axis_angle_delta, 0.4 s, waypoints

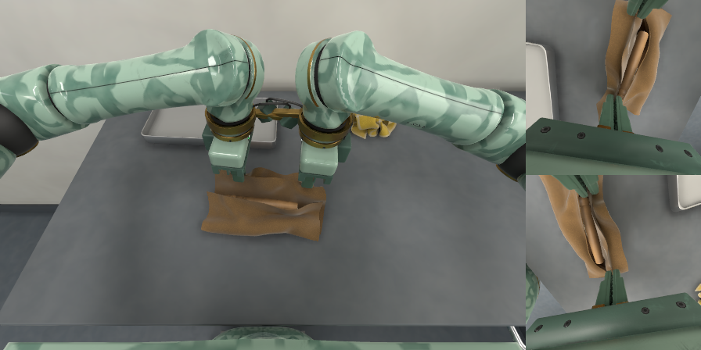R 399 -82 956, 0 0 -100, 99 -15 0, 2. L 415 45 951, 0 0 -100, -99 14 0, 2. Base. Head 0 55. Camera 156 0 1318, 57 0 -82, 0 -100 0

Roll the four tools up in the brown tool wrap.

right position: -0.1 0.0 0.2; rotation: 0.21 0.95 0.23 0.2; gripper: 0.2
left position: -0.3 0.0 0.3; rotation: 0.17 0.98 -0.04 0.2; gripper: 0.3
base: 0.0 0.0 0.0
